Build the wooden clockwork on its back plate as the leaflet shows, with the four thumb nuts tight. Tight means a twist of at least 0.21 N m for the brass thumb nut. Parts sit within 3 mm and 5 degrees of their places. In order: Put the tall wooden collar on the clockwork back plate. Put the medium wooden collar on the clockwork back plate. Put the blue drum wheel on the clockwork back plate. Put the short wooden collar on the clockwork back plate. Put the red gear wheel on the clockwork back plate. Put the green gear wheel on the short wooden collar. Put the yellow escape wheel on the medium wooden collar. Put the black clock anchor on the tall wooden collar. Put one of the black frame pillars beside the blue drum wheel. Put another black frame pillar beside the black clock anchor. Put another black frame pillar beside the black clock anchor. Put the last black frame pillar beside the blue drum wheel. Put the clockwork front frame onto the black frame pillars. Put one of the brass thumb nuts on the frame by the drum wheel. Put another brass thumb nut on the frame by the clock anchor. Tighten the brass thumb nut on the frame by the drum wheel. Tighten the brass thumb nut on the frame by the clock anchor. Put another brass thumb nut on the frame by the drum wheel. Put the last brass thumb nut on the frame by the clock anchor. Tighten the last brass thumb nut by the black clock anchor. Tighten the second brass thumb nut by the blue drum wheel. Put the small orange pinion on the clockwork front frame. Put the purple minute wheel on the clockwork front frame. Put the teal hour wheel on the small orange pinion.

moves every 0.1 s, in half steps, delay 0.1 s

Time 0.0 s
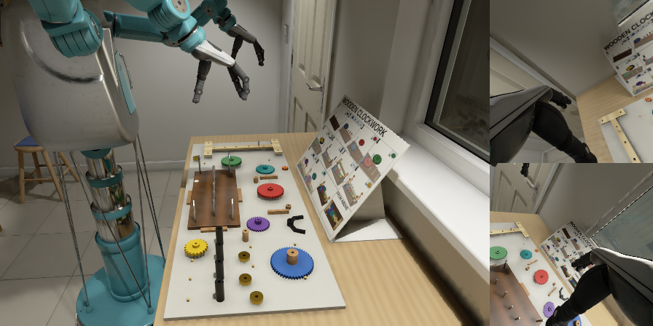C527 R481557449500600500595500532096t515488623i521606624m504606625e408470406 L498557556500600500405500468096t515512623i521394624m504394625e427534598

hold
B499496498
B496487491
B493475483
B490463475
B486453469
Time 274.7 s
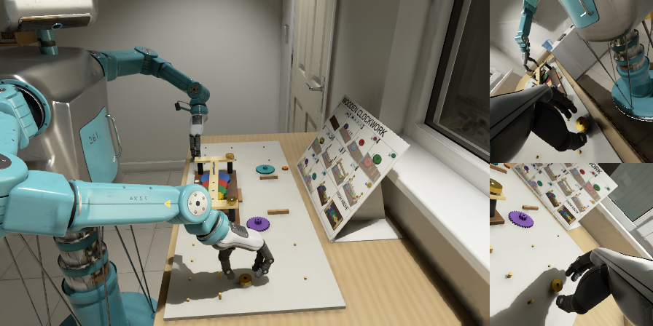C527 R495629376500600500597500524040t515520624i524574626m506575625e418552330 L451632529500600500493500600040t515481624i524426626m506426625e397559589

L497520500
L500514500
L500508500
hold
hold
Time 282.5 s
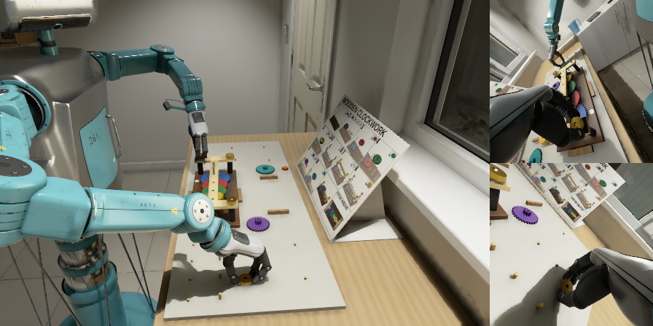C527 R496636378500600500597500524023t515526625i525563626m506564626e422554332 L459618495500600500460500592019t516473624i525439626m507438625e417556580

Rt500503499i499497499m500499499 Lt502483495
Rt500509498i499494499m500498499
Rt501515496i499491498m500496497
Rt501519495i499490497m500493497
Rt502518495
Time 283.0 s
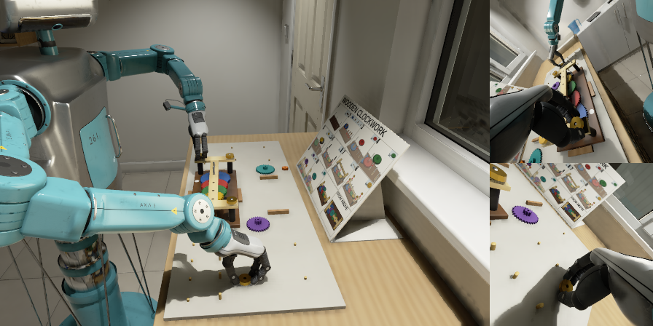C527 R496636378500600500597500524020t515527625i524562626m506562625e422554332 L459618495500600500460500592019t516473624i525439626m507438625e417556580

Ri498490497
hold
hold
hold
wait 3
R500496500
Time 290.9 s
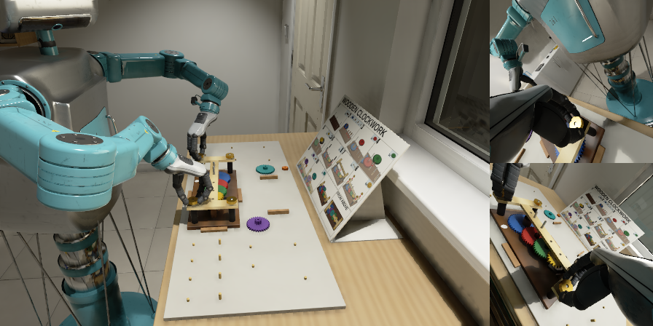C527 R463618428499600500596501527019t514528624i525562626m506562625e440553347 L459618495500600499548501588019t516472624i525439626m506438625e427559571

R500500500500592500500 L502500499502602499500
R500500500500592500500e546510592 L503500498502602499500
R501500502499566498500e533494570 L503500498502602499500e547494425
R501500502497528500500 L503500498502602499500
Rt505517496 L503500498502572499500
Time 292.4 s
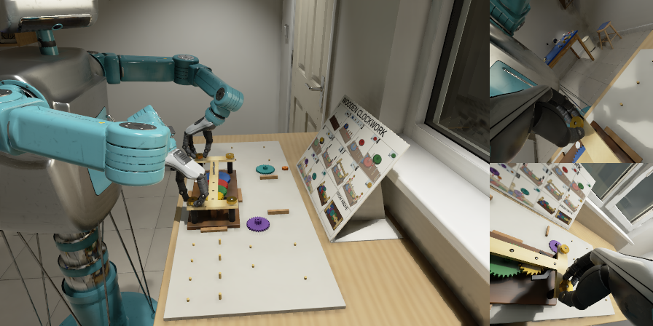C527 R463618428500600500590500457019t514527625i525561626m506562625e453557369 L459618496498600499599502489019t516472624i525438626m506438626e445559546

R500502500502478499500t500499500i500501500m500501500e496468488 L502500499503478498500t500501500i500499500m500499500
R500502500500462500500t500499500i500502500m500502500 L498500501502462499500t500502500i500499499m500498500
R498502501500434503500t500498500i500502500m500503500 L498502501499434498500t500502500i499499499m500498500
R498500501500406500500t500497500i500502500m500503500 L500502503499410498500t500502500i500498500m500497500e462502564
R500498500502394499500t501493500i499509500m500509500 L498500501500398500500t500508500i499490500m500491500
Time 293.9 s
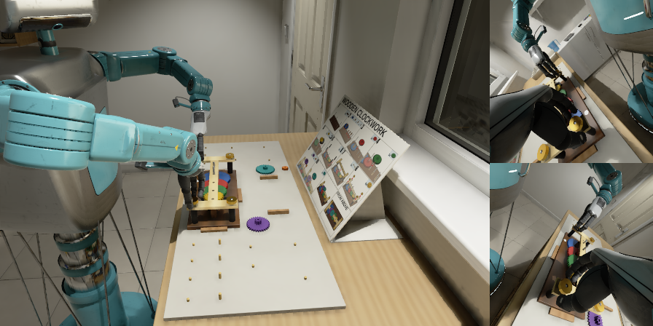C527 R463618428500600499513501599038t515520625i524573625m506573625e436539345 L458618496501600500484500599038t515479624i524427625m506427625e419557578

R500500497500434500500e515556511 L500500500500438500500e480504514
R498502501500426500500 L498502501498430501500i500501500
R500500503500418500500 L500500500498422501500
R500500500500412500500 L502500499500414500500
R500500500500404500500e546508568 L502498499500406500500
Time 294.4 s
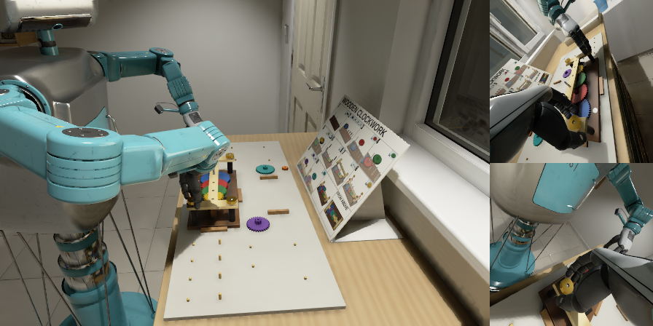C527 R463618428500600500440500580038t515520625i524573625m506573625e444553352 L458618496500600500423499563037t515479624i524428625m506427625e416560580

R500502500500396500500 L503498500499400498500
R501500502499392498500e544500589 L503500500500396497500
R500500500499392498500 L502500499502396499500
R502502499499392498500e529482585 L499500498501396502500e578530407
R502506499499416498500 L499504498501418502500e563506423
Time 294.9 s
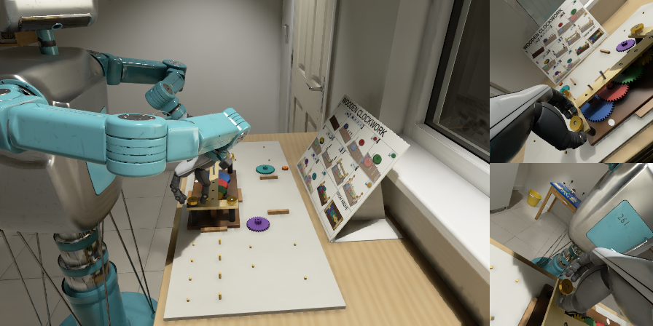C527 R462618428499600501400499504038t515520625i524573625m506573625e453554370 L458618496500600499401500483037t515479624i524428625m506427625e429568568

R502508499498458497500 L501508502503460498500e534490458
R502510499 L498510501503488500500e512492486
hold
Rt500501499
hold
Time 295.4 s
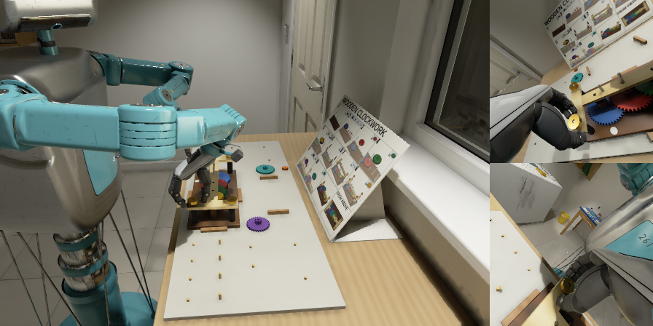C527 R463619428501600501403501475038t515520625i524573625m506573625e456552378 L458619496501600500410500456037t515479624i524427625m506427625e437568558

hold
R499504498 L500502500
hold
R500502500 L500500500i500499500
R500498500 L500496500e503488498
R500496500t500502501 L500494500e504484499
Rt500501501
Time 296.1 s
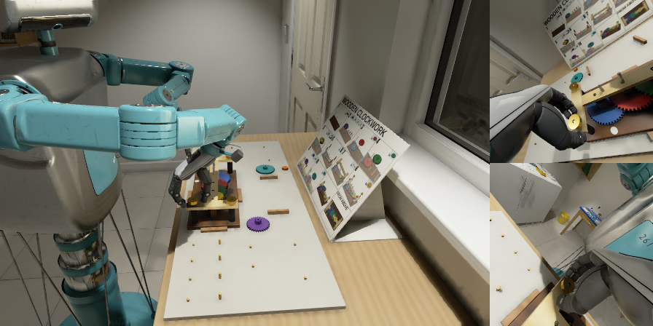C527 R463619429501600500403501476038t515521624i524573625m506573625e456552378 L458619496500600500410500456037t515479624i524427625m506427625e437566557

R502498499 Li500501500
hold
hold
Rt500506500i500496501m500495500 L503500500t500495500i500504500m500504500
R499500498i500496500 Li500504500e503486498
Rt500506500i500495500m500495500 L503502500500502500500t500495500i500504500m500504500
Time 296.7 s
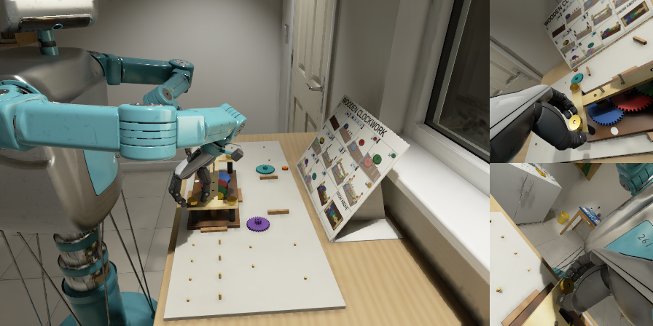C527 R463618428501600500403501476035t515522625i524572625m506572625e456552378 L458618496500600500410500457035t515478624i524428625m506428625e437566558

R500500500500502500500t500506500i500494500m500495500 L502500499t500496500i500504500m500504500e504482499
R500500500500504500500t500506500m500495500 L500500500500504500500t500496500i500504500m501504500e502486499
R500500500500508500500t500500499i500495500m500495500 L500498500500508500500t499496500i500504500m501504500
R498500501500520500500m501500500 L500500500500520500500t500501500i500504500m500504500
R500500500500536500500t501509498i500497499m500497499 L500500500500536500500i500504500m500504500
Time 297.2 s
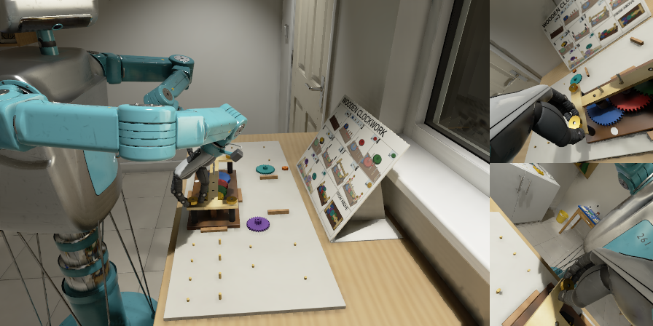C527 R463618428501600500402501479022t515528625i524565626m506565626e456552377 L459618496500600500408500460023t515473625i524435625m507434625e438562558

R500500500501562502500t501516496i499496498m500495497 L500500500500564500500i500502500m500499500
R501500502501586502500t502520495i499493498m499492497e480500441 L500502500500590500500t500491498m500501499
R498500501500596500500t501517495m500491496 L498500501500604500500t500485497i499503499m500503499
R498500501500596500500 L497500502498604501500t501482495i499507497m499507497
R500500500501590502500e463496431 L498500501498596501500t500485496i498508497m499508497
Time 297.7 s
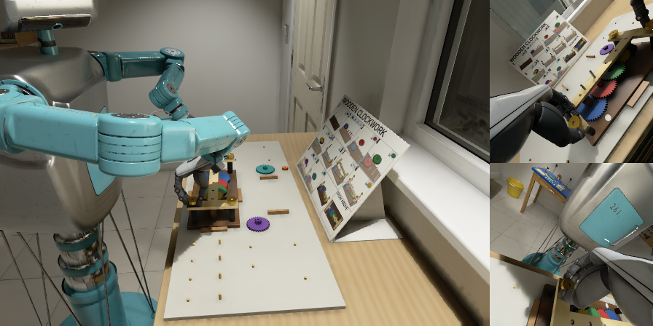C527 R463618428501600499408501540019t516531624i524564625m506566625e451552364 L459619496500600501403500524021t516472624i524436626m506435625e425557573

R500500500503582500500m499491497 L500500500497590500500i498509497m500509497
R501500502502574499500 L500498500497582500500
R501500502500570500500e466486453 L501498502498574501500
R501500502501566502500 L503498500500570500500
R503500500503564500500 L503498500499570498500
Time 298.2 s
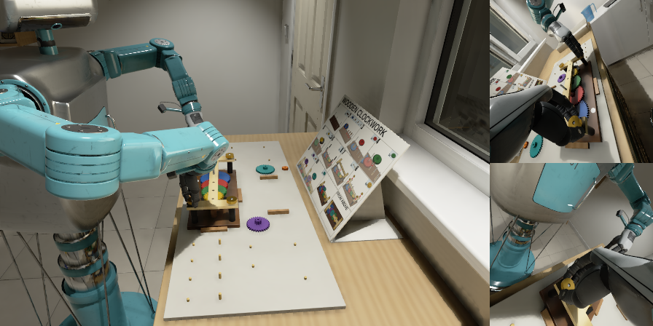C527 R462619428500600499461501592019t516531624i524563626m506565625e441550348 L458619496500600500450500587019t516471624i523437625m506436625e417550579

R503500500500566500500e476464477 L502498499499570498500e520526486
R503500500500566500500 L502498499500570500500t498485496i499508498
R503500500500562500500e489452495 L502498499500570500500
R502500499500558500500 L502498499500566500500
R500500500500556500500 L500498500500562500500
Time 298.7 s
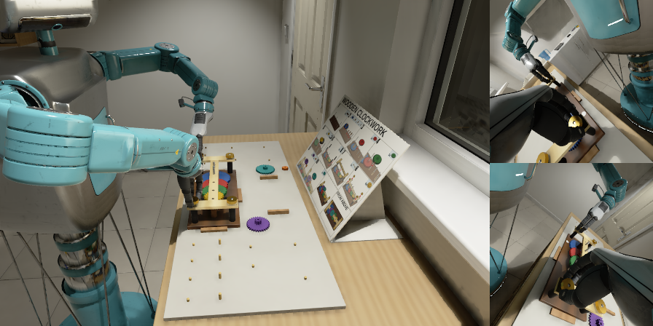C527 R462618428500600500520500598019t516531624i524563626m506565626e436541343 L459619496501600500512500599019t517471625i524437625m506437625e423554575

R500500500500558500500 L502498499500562500500
R502502499501570502500 L502500499503574500500e547506449
R502500499500580500500 L502500499503586500500t497485496
R503500500502590499500 L502498499502594499500e554500432
R503500500502596499500 L500500500502602499500
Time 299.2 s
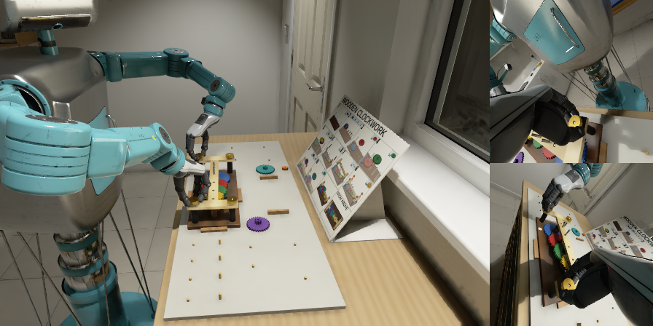C527 R462618428499600499572501569019t515531624i524563626m506566626e436546343 L459619496500600499570501571019t517471625i524437625m506436625e434557564

R503500500500598500500e558524571 L500498500502606499500e549486421
R504500499500598500500 L502498499503604500500
R503500498499598498500e555524594 L502498499503574500500
R502502499498598501500e548512598 L500500500503534500500
R502500499497570500500e532494573
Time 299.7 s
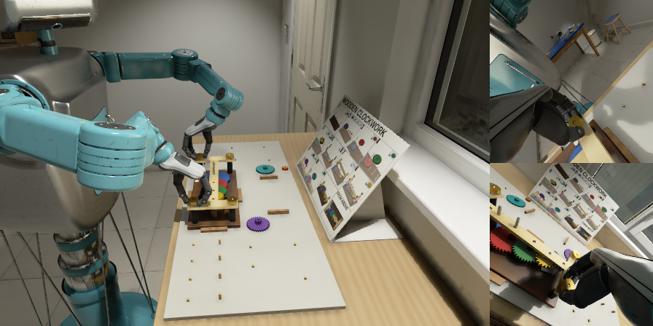C527 R463618428500600501599500486019t515531624i524563626m506565626e449554361 L459619496499600499600501493019t517471625i524437625m506436625e445555546

R500498497499530498500t502516495i498493497m500491496 Lt497486496i499507498
Lt497490497i499505498m500507497
hold
Rt501515496i499493498m499492497 Lt498491498i499505499m500506498
R499500498498496501500t500507499i500497500m500497499 L502498499500498500500t500496499i500502500m500503499
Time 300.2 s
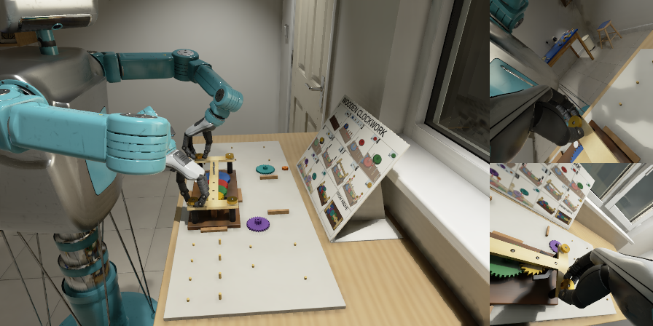C527 R463619428500600501590500456019t516530624i524563625m507565625e454554370 L459619496500600500599500489020t515471625i524437625m507435625e445555545

R499500498498492501500t500499500i500501500m500501500 L502498499500494500500t501500500i500500501m499500500
R500498497500482500500 L500498500500482500500t501501500i500499500m500499500
R500500497500470500500t500498500i500501500m500502500 L499498498500468500500t500502500i500499500m500499500e493496517
R499500498500442500500t499498500i500502500m500502500 L499500498500442500500t500502500i500498499m500498500
R500500500500412500500t499497500i500504500m500504500e459472416 L500500500500414500500t500504500i499496500m500496500
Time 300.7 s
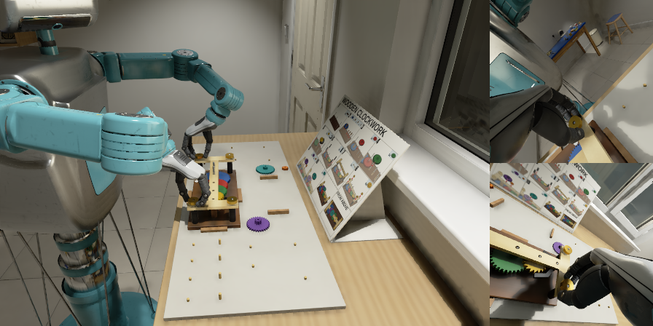C527 R463618428500600500596500473024t517527625i524565625m506567626e451551364 L459618495500600500600500508024t515473625i525435626m506434626e443555550

R500500500500396500500t498492499i500507500m500506500 L500500500500398500500t500507500i499492500m500494500e455500574
R498500501500390500500t499494499 L500500500500392500500t500505500i499494500
R497500500501392502500 L498500501498394501500e438494579
R499500498501396502500t500499500e453462452 L498500501497398500500
R500498500503412500500 L501500502497414500500
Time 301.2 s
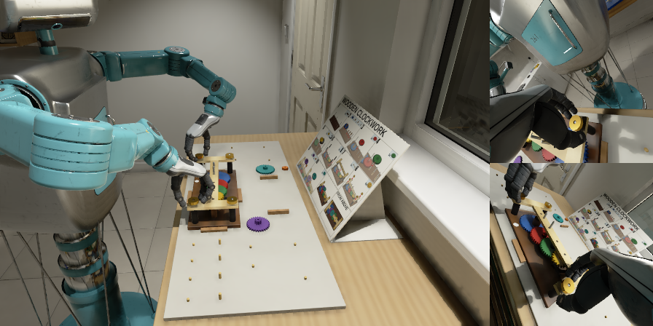C527 R462619428499600499583501555037t515520624i524572625m506573626e438546346 L459618495500600500559500580036t515479625i524428626m506427626e433555566

R501496502504436499500 L500500500498438501500
R501498502503452500500t500501500e504448519 L500500500500454500500
R500500500500458500500 L500500500500458500500
R502500499500460500500e511452532 L498500501500460500500e482480513
R504500499500460500500e507498510 L498500501500458500500
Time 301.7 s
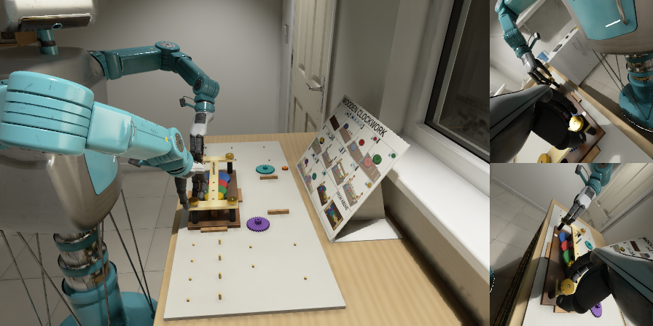C527 R462619428500600500534500594037t515521624i524573625m506573625e437530348 L459618496500600500500500600037t515479625i523427626m506427626e422551576

R504500499499454498500e503548488 L500500500500452500500
R499500498500446500500e502576479 L500500500500448500500e482480513
R497500500500444500500e506574488 L500500500500444500500
R498500501500442500500 L499498498500442500500
R498502501500436500500 L497502500500438500500
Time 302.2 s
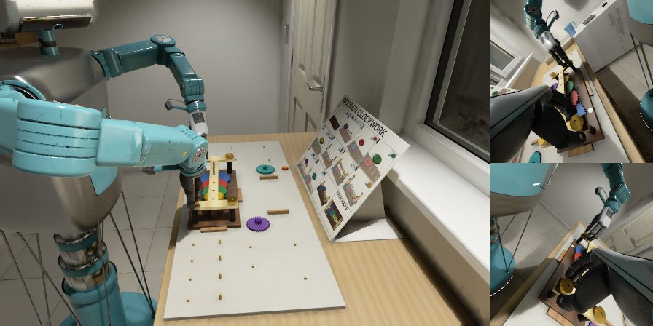C527 R463618428500600500493500600037t515521624i524573625m506573625e438543345 L459618496500600500459500591037t515479625i523427626m506427626e419547578

R501500502500430500500 L501500502500432500500e502520499
R500500500500424500500 L503500500499424498500
R500500500500412500500e543510563 L502500499499410498500
R500502500500398500500 L502500499499396498500
R502502499499392498500 L503498500499390498500e578528430
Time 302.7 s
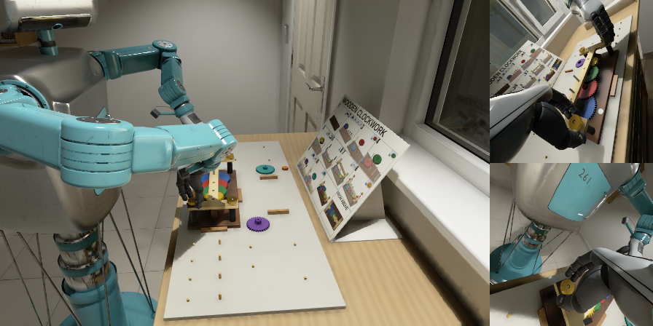C527 R462618428500600500424500565037t515521624i524573625m506573625e449550360 L458619496500600500407500536037t515479625i523427626m506427626e424555574

R502500499499392498500e539498588 L503500500500390500500
R500500500499392498500 L502500499501392502500e579520401
R500500500497404500500e522486575 L499500498503404500500e567498408
R502500499497446500500 L497500500504444499500
R502500499499482498500 L500498500
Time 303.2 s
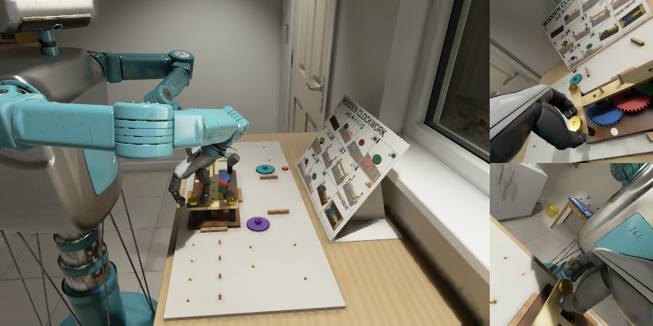C527 R462618428499600501401499484037t515521624i524573625m506573625e456550377 L459619496500600499413500451037t515479625i523427626m506427626e440558555

hold
R500500500499500498500 L500500500
Rt500504500i500496500m500496500 Lt500494500i500505500m500505500e502492499
R500500500t500505500i500495500m500495500 Lt500492500i500506500m500506500
Ri500495500m500494500 Li500506500m500506500e503484498
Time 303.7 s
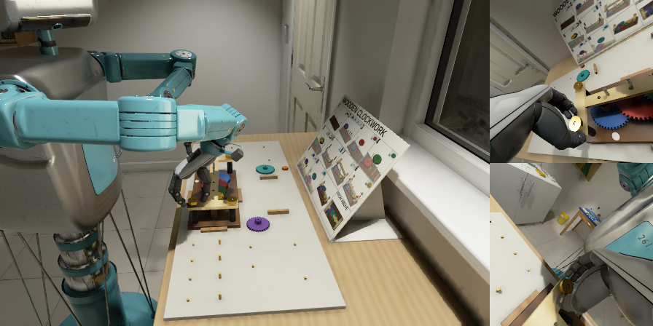C527 R463618428500600500403500476033t516523624i524571626m506571626e456549379 L459618496501600500417501445031t515476625i523430626m506430626e442556552

R500502500500502500500t500504500i500494500m500494500 L500502500t500494500i500506500m500506500e504478499
Rt499504500i500494500m500494500 L500500500500502500500t500500499i500506500m500506500e502484499
R500500500500504500500i500494500m500494500 L500500500500504500500i500506499m500506499e500492503
R500500500500510500500t500499500i500494500m500499500 L500502500498510501500t501494498i500503499m500503498e496494508
R500500500500524500500t500504499i499498499m500497499 L499500498498524501500t501487497i499504498m500504497
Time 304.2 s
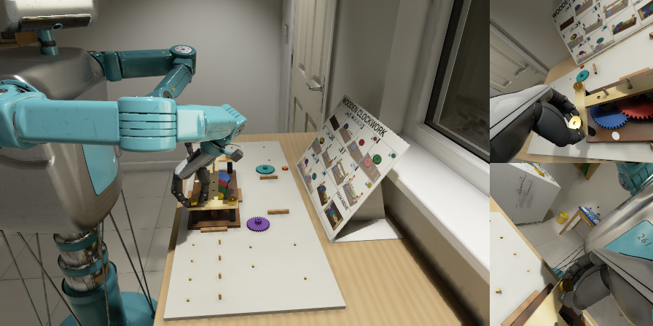C527 R463618428500600500403500477022t515527625i524563626m506564626e456549378 L459618496501600500416501446022t515474625i524437626m506436626e442553552

R501500502500542500500t501511497i499496498m500495497e492500471 L499500498500542500500t501481496i499506498m500507497
R501500502500568500500t502517495i498494497m500492496 L500500500500566500500t501482495i499507498
R500500500500588500500t502513497i499494498m500494497e477500433 L501500502500588500500i499508498m500509497
R500500500500596500500t501510498i499495499 L501500502500596500500
R500498500500596500500e465488427 L500500500500598500500
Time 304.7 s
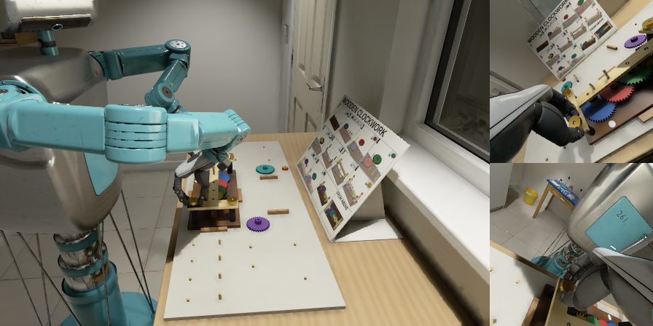C527 R463619428500600499407501535020t515528624i524562625m507564625e451549364 L459619496500600500400500501019t516471624i524437625m507436625e430548568

R500498500501596502500t502512497i499494498m499493498 L500500500500598500500
R502500499503594500500t502514496i499493498 L498500501500594500500
R502500499502584499500t502515496m499492497e460486440 L498500501498584501500
R500498500500572500500i498493498 L500500500498574501500t499484496
R500498500500564500500e473472473 L500500500498564501500e509442479
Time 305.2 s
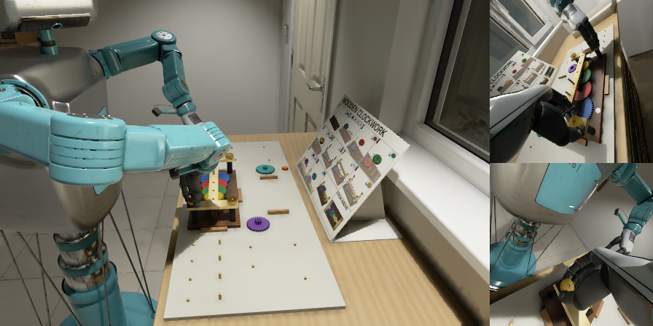C527 R463619428500600500458500591019t515529624i525562625m506563625e442547350 L458619496500600501430499571019t516470624i524437625m507436626e420543577

R500498500500556500500 L501500502500556500500e514454478
R500498500500550500500 L503500500500550500500e508500494
R500500500500548500500 L503500500500548500500e503542508
R500500500500548500500 L501500502500548500500e501558512
R499498498501548502500e492476499 L500500500500548500500e505558507
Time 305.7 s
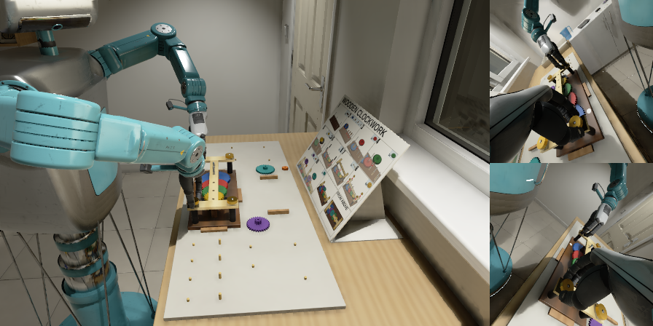C527 R463619428500600499514501599019t515529624i524562625m506563625e437535347 L459619496500600500479500598019t516471625i524437625m507436626e422542575

R497500500501548502500e488520479 L500500500500550500500
R497500500500548500500 L500500500500550500500
R499500498500554500500e491552477 L500500500500554500500e514512492
R502500499498568501500 L500500500500568500500
R502498499500582500500 L502500499502580499500t499489496i499505498m499507497
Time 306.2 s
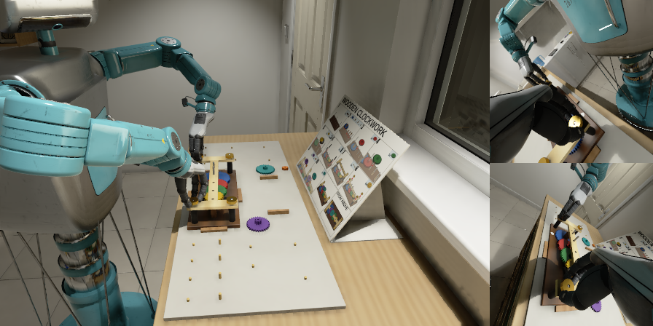C527 R462619428499600500552500585019t514529624i524562625m505563625e435541343 L459619496501600500521500598019t516471625i524437625m507436626e426549573

R502500499500590500500 L502500499502588499500t499488496
R502498499500596500500e548528554 L500500500500594500500t499486496i499506498m499508497e554506434
R502498499500600500500 L500500500500598500500t499484496i499507498
R502500499499600498500e561522589 L502498499502600499500t499483495m500508497
R502500499499598498500 L502500499502598499500e542492425
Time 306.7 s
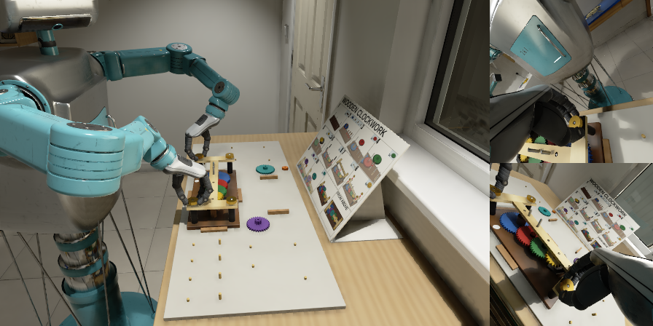C527 R462619428499600501598501518019t515529624i524563626m506563625e444551352 L459619496500600499586500551019t516471624i524437625m506436626e439552558

R500498500498594501500e545506593 L500500500502594499500t499484495e534482431
R500498500498562501500e528492563 L500498500502562499500
L500498500502524499500
hold
R500498500500500500500
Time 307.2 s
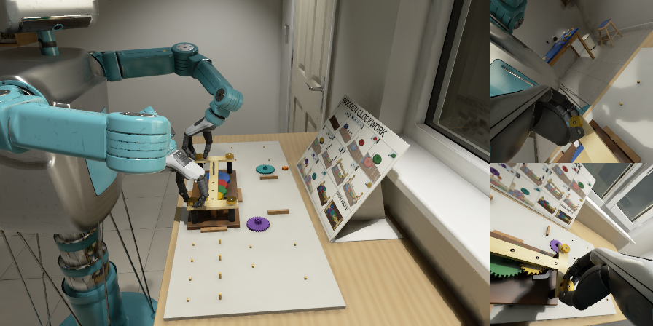C527 R463619428500600501590501456019t515529624i524562625m506563625e454553370 L459619496500600499599500489019t516471624i524437625m506436626e446550545

L500500500502500499500
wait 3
R500496500
hold
hold
R500498500500498500500t501512497i499494498m500495498 L500498500500496500500t498487496i499506498m500507497
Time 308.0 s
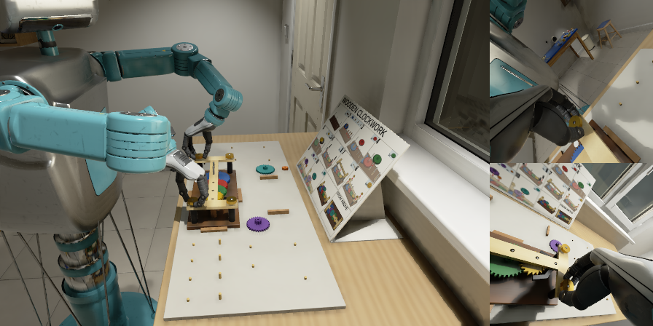C527 R463618428500600501590501456019t515529624i524562626m506563625e454553370 L459619496500600500599500489019t516471624i524437625m506436626e446550544

R500498500500492500500t501504499i500498499m500498499 L500500500500490500500t499495499i499502499m500503499
R499498498500478500500t500499500i500501500m500501500 L500500500500480500500t500501500i500499500m500499500
R499498498500462500500t500499500i500501500m500501500 L499498498500464500500i500499500m500499500
R500498500500434500500t499498500i500502500m500502500e472476441 L499498498500434500500t501502500i500498500m500499500e479498542
R500500500500406500500t499498500i500502500m500502500 L500500500500406500500t501502500i500498500m500498500
